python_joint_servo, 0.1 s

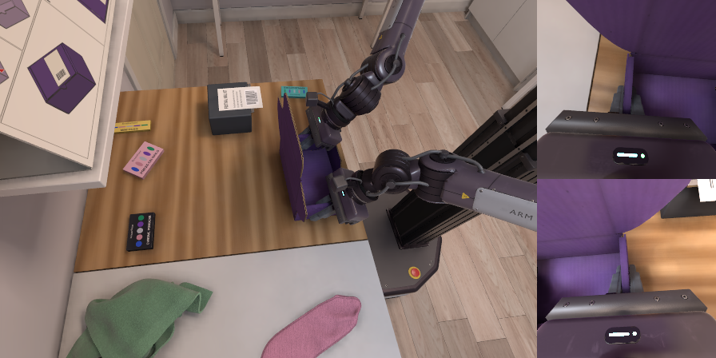R joints 10 30 -72 82 21 -44 57, 413 -105 25, 57 2 -82, 3 -100 0, 10. L joints 0 20 -59 80 29 -42 41, 404 85 24, 57 2 -82, 4 -100 0, 9. Torso joints 931. Base. Camera 569 315 668, -9 -46 -88, -99 13 4
right.servo_j([0.182, 0.517, -1.260, 1.434, 0.360, -0.770, 1.002])
right.gripper.move(0.010)
left.servo_j([0.002, 0.355, -1.037, 1.399, 0.501, -0.740, 0.720])
left.gripper.move(0.009)
torso.move(0.931)
base.move(0.000, 0.000, 0.000)

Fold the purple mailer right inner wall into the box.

right.servo_j([0.183, 0.487, -1.263, 1.369, 0.351, -0.728, 1.011])
right.gripper.move(0.007)
left.servo_j([0.002, 0.351, -1.041, 1.386, 0.504, -0.733, 0.722])
left.gripper.move(0.000)
torso.move(0.930)
base.move(0.000, 0.000, 0.001)
